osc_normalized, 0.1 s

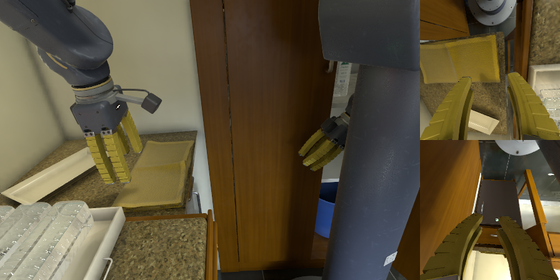R 214 4 210, 30 57 -76, -88 47 0, 31. L 176 521 390, 11 -8 -99, -91 40 -14, 70. Camera -290 501 639, 84 -30 -45, -38 -92 -9

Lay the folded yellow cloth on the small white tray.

[0.000, 0.000, 0.000, 0.000, 0.000, 0.000, 0.45, -0.024, -0.049, -0.087, -0.012, -0.001, 0.006, 0.09]
